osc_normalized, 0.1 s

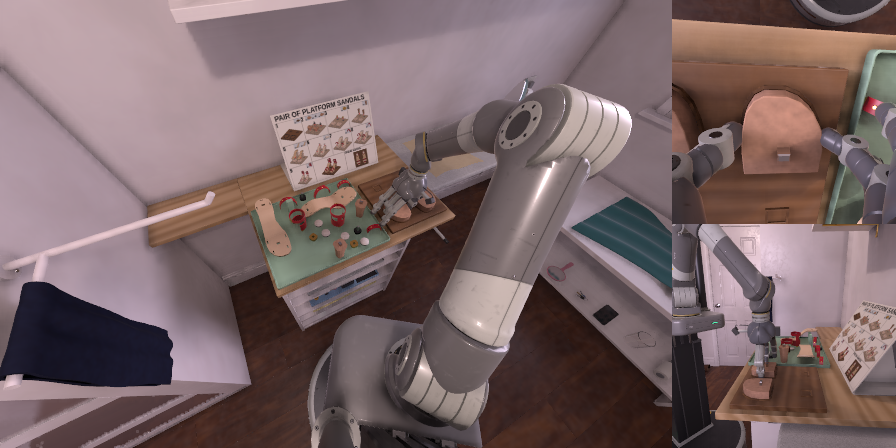R 606 13 47, -4 9 -100, -57 82 9, 73, tips 0 -51 176, 30 95 176, 0 46 178, -30 97 176. Camera 12 168 757, 56 9 -82, 15 -99 0

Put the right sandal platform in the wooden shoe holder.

[0.000, 0.000, 0.000, 0.000, 0.000, 0.000, 0.24, 0.000, 0.000, 0.000, 0.000, 0.000, 0.000, 0.000, 0.000, 0.000, 0.000, 0.000, 0.000]
